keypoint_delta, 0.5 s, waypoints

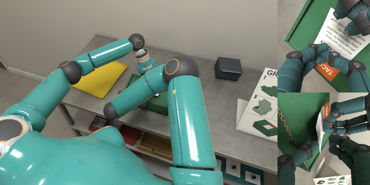R 53 661 516, 62 41 67, 14 -90 42, 17, tips 0 -18 145, 12 17 147, -12 17 147. L 82 681 584, 38 89 -24, -91 33 -24, 0, tips 0 3 142, 12 0 145, -12 -1 143. Base. Camera 1633, 0 79 62, 100 0 0

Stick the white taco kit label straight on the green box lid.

R501500501499505499500497503t500499501i500499499m500499500 L500508503498501498498502498t500505501i500495502m500495503 B500500500
